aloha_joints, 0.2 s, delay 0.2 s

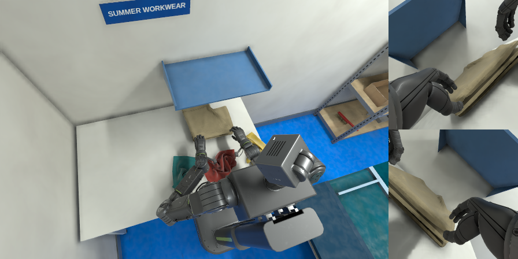R joints -22 -1 -13 121 -18 -27 12, 445 -110 73, 58 5 -81, 81 8 58, 27, tips 13 20 104, 17 59 106, 4 59 105, -10 59 102, -23 60 92. L joints 2 39 -48 120 -39 -43 71, 449 98 73, 57 -15 -81, -78 20 -59, 27, tips 12 -19 104, 17 -59 105, 3 -59 106, -10 -60 102, -23 -61 92. Torso joints 776. Base. Camera -15 357 1214, 43 -19 -88, -30 -95 6
[0.027, 0.682, -0.838, 2.097, -0.673, -0.744, 1.241, 0.34, 0.012, -0.019, 0.104, 0.017, -0.059, 0.105, 0.003, -0.059, 0.106, -0.010, -0.060, 0.102, -0.023, -0.061, 0.092, -0.391, -0.014, -0.234, 2.115, -0.315, -0.478, 0.218, 0.33, 0.013, 0.020, 0.104, 0.017, 0.059, 0.106, 0.004, 0.059, 0.105, -0.010, 0.059, 0.102, -0.023, 0.060, 0.092, 0.776, 0.000, 0.000, 0.000]

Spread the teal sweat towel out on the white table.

[-0.026, 0.739, -0.844, 2.259, -0.663, -0.841, 1.202, 0.33, 0.012, -0.019, 0.105, 0.017, -0.059, 0.105, 0.004, -0.059, 0.106, -0.010, -0.059, 0.102, -0.024, -0.060, 0.092, -0.476, 0.044, -0.290, 2.274, -0.393, -0.559, 0.301, 0.33, 0.013, 0.019, 0.104, 0.018, 0.059, 0.105, 0.003, 0.060, 0.105, -0.010, 0.059, 0.103, -0.023, 0.061, 0.092, 0.776, 0.000, 0.000, 0.000]
